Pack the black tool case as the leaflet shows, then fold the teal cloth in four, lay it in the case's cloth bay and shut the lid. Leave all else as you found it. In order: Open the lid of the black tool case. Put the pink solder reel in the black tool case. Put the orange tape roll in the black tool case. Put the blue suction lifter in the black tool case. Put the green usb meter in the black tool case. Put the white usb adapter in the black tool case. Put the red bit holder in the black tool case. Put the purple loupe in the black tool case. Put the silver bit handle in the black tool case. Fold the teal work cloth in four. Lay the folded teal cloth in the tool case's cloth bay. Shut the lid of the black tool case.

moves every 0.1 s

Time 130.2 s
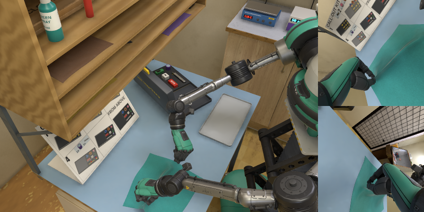C545 R521742413467590473565501424000t514542624i517552626m506545564r490543556l478542551e586691488 L490740369487597481582500443000t515461624i517448626m506455563r490457556l478458551e584660330

R510452500500501500500t501504498m500499505r500498504 L508452500t502483494i503519492
R509453500t501503498i501498499r500499503l501499502 L507453500500501499500t502481493i503521491
R513456497500504499500t501501499i500501500m500499504r500499504l501499503 L506456502500503499500t501479492i502523489
R519462493501509497500t501503499i500501500m500499504r500499504l501499503 L505461505500506499500e507485493
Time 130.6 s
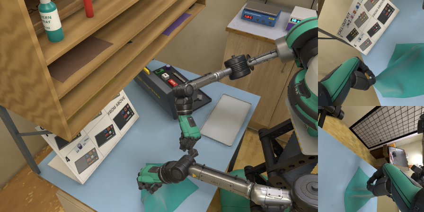C545 R526722412466590475561501421000t514539624i518550625m506543569r490541562l479539556e586689496 L493721370487597482580500441000t515461624i516447626m506455563r490457556l478458551e589653324

R526477489503515495500i500500499 L505475509500510500500
R532490485503520494500l500500501 L505489513500513500500
R533497482502523494500 L505497516500515499500t502483493i504521491
R531498481502524493500 L506499517500515499500t502489496i503515494
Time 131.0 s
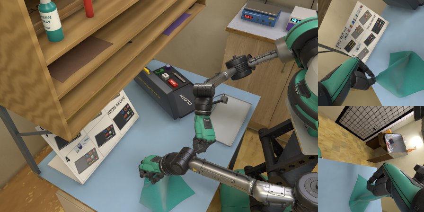C545 R539717406468594489534501406000t514539624i518550625m506543571r490540563l479539557e588693499 L495716376484597485567499426000t515461624i516447626m506455563r490457556l478458551e589651324

R528499481501524493500 L507500518500515500500t501491497i502513495
R526501481501523493500i500501500 L508500519500515500500
R522508487500521493500 L509507523500514499500
R516517495499518494500 L507517527499511499500
